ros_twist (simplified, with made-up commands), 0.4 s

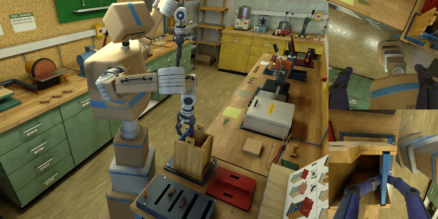R 333 -171 139, -4 12 -99, -92 38 9, 2, tips 0 -8 144, 0 11 146. L 272 130 427, 0 0 -100, 0 -100 0, 126, tips 0 75 146, 0 -74 147. Base. Camera 353 -1064 813, -12 85 -51, 99 14 1

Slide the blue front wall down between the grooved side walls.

right_twist: {linear: {x: 0.001, y: 0.001, z: 0.002}, angular: {x: 0.00, y: 0.00, z: 0.00}}
right_gripper: {position: 0.010}
right_thumb: {thumb_x: 0.000, thumb_y: -0.091, thumb_z: 0.056}
right_index: {index_x: 0.000, index_y: 0.136, index_z: 0.116}
left_twist: {linear: {x: 0.001, y: 0.000, z: 0.000}, angular: {x: 0.00, y: 0.00, z: 0.00}}
left_gripper: {position: 0.126}
left_thumb: {thumb_x: 0.000, thumb_y: 0.000, thumb_z: 0.000}
left_index: {index_x: 0.000, index_y: 0.000, index_z: 0.000}
cmd_vel: {linear: {x: 0.000, y: 0.000}, angular: {z: 0.000}}
